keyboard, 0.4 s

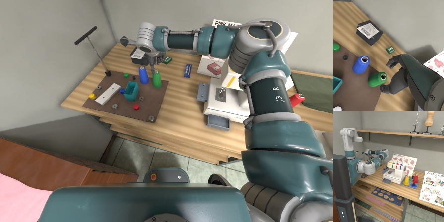R -63 398 521, 0 100 0, 18 0 98, 61, tips 15 8 125, 24 85 126, 7 85 125, -10 40 66, -21 39 60. Base. Head 0 59. Camera 541, 0 86 51, 100 0 0

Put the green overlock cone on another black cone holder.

> d1 f4 x2 thumb 0 2 0 index 0 -3 0 middle 0 -3 0
